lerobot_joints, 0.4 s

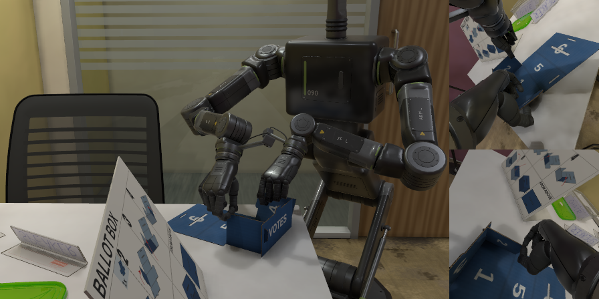R joints 66 21 -69 85 34 -68 60, 596 -28 64, -1 15 -99, 100 6 0, 0, tips 18 38 106, 20 51 105, 6 45 63, -10 43 56, -22 42 51. L joints 52 20 -75 117 10 -93 75, 425 -7 46, 8 -4 -100, -99 8 -8, 22, tips 16 -18 107, 17 -67 108, 6 -44 74, -10 -40 66, -22 -39 60. Torso joints 222. Base. Camera 1323 461 483, -79 -54 -27, -56 83 0
{"right_j1.pos": 65.5, "right_j2.pos": 20.8, "right_j3.pos": -68.5, "right_j4.pos": 84.9, "right_j5.pos": 33.9, "right_j6.pos": -68.2, "right_j7.pos": 60.4, "right_grip.pos": 0, "right_thumb_x.pos": 18.1, "right_thumb_y.pos": 37.6, "right_thumb_z.pos": 105.6, "right_index_x.pos": 19.6, "right_index_y.pos": 51.3, "right_index_z.pos": 104.8, "right_middle_x.pos": 6.5, "right_middle_y.pos": 44.9, "right_middle_z.pos": 62.8, "right_ring_x.pos": -10.2, "right_ring_y.pos": 42.8, "right_ring_z.pos": 56.3, "right_little_x.pos": -21.9, "right_little_y.pos": 41.8, "right_little_z.pos": 51.0, "left_j1.pos": 51.6, "left_j2.pos": 20.4, "left_j3.pos": -75.4, "left_j4.pos": 116.7, "left_j5.pos": 9.8, "left_j6.pos": -93.1, "left_j7.pos": 75.1, "left_grip.pos": 23, "left_thumb_x.pos": 16.2, "left_thumb_y.pos": -18.5, "left_thumb_z.pos": 106.9, "left_index_x.pos": 17.2, "left_index_y.pos": -67.4, "left_index_z.pos": 107.7, "left_middle_x.pos": 6.1, "left_middle_y.pos": -43.6, "left_middle_z.pos": 74.2, "left_ring_x.pos": -9.9, "left_ring_y.pos": -40.2, "left_ring_z.pos": 66.0, "left_little_x.pos": -21.6, "left_little_y.pos": -39.3, "left_little_z.pos": 59.6, "t1.pos": 222.2, "forward.pos": 0.0, "left.pos": 0.0, "turn_left.pos": 0.0}

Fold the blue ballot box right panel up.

{"right_j1.pos": 65.2, "right_j2.pos": 20.7, "right_j3.pos": -68.8, "right_j4.pos": 84.7, "right_j5.pos": 33.8, "right_j6.pos": -68.2, "right_j7.pos": 60.4, "right_grip.pos": 0, "right_thumb_x.pos": 20.8, "right_thumb_y.pos": 49.9, "right_thumb_z.pos": 100.5, "right_index_x.pos": 23.7, "right_index_y.pos": 37.4, "right_index_z.pos": 93.1, "right_middle_x.pos": 6.4, "right_middle_y.pos": 44.2, "right_middle_z.pos": 63.4, "right_ring_x.pos": -10.5, "right_ring_y.pos": 42.4, "right_ring_z.pos": 55.8, "right_little_x.pos": -21.3, "right_little_y.pos": 41.0, "right_little_z.pos": 51.6, "left_j1.pos": 54.4, "left_j2.pos": 22.2, "left_j3.pos": -72.1, "left_j4.pos": 115.0, "left_j5.pos": 16.8, "left_j6.pos": -92.9, "left_j7.pos": 73.1, "left_grip.pos": 19, "left_thumb_x.pos": 16.0, "left_thumb_y.pos": -18.4, "left_thumb_z.pos": 106.7, "left_index_x.pos": 17.8, "left_index_y.pos": -59.5, "left_index_z.pos": 107.8, "left_middle_x.pos": 6.1, "left_middle_y.pos": -43.6, "left_middle_z.pos": 74.3, "left_ring_x.pos": -9.9, "left_ring_y.pos": -40.2, "left_ring_z.pos": 66.1, "left_little_x.pos": -21.3, "left_little_y.pos": -39.5, "left_little_z.pos": 59.8, "t1.pos": 221.7, "forward.pos": 0.0, "left.pos": 0.0, "turn_left.pos": 0.0}
